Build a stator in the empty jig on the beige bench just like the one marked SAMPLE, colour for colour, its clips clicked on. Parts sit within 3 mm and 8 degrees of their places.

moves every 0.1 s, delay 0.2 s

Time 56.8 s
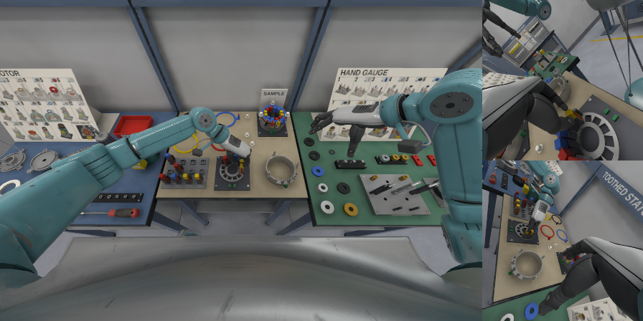C559 R561591322500600500429500571096t515488623i521606624m504606625e611584259 L494629327505600497401506512013t515473624i515435626m507456564e411578293

L454502500500463501500m500500506
L454502500500462501500m499500505
L454502500500463501500m500500502
L454502501499463501500m500500502
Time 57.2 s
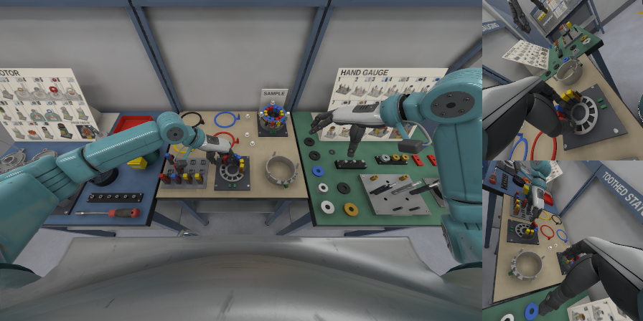C559 R561590322500600500429500571096t515488623i521606624m504606625e611584259 L475627328504600501408504461020t515477624i515429626m507457571e391576280

L454502501499462501500m500500502
L454502501499462502500
L454503501499462502500
L454503502499462501500
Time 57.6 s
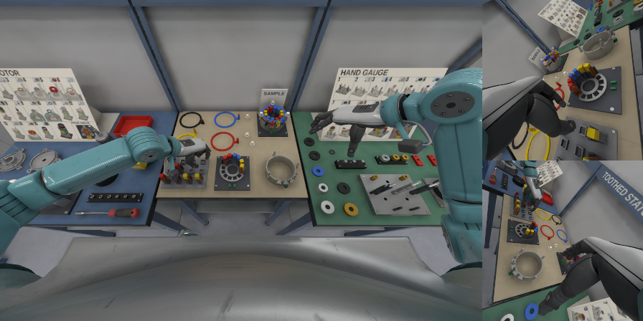C559 R561590322500600500429500571096t515488623i521606624m504606625e611584259 L456628328502600501442502419019t515477624i515429626m506457574e381576267

L454504502499462501500
L457505501499465501500
L473504500499478501500
L490502500
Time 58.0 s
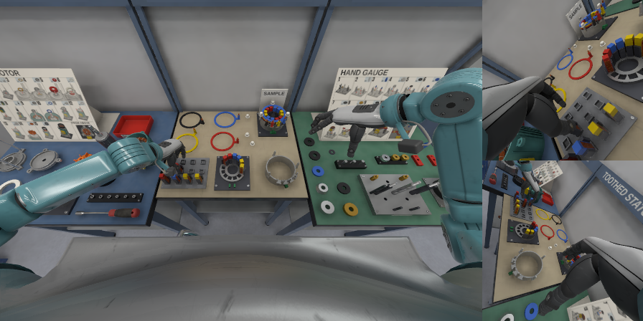C559 R561590322500600500429500571096t515488623i521606624m504606625e611584259 L436630329501600501492501400019t515477624i515429626m506457574e377576258

L499501501500498501500
hold
L500500500
L500503500t501496501i500506500
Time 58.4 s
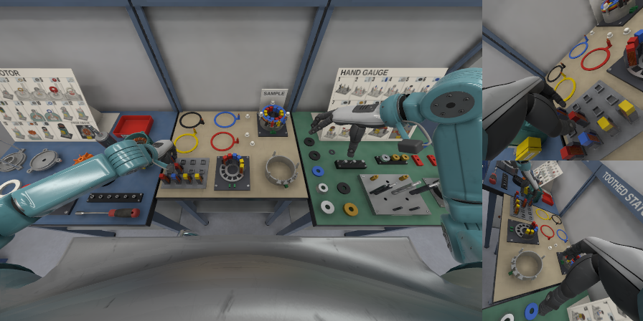C559 R561590322500600500429500571096t515488623i521606624m504606625e611584259 L434630329500600501500501400019t515477624i515429626m506457574e377576257

L500509500
L501514500t500496500i500506499
L501515501499500500500t500495500i500507500
L500512501t500495500
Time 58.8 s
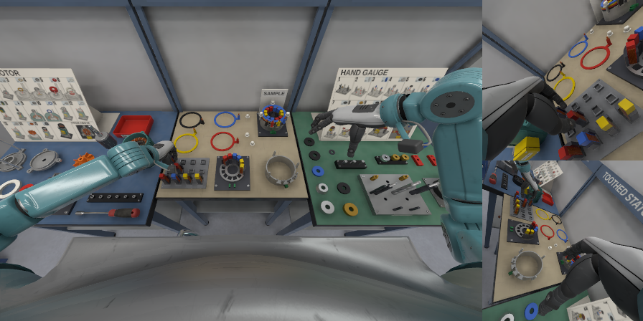C559 R561590322500600500429500571096t515488623i521606624m504606625e611584259 L434633329500600500500500400013t515474625i515434626m506457574e378577257

Li500505500
Lt500495500i501507500
Lt500495500i501506500
Lt500495500i501506500
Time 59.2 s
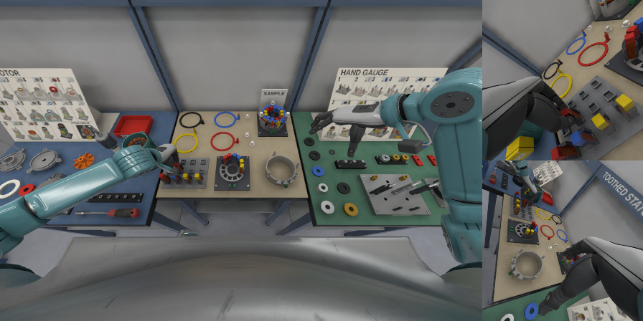C559 R561590322500600500429500571096t515488623i521606624m504606625e611584259 L434636329500600499500499400005t515469625i516440626m506457574e379579257

Lt500496499i500504499
Lt500492497i501508497m500500498
Lt501488496i502512495m500500497
L500497500t501487496i502512495m500500497
L500492500t501486496i502513495m500500497
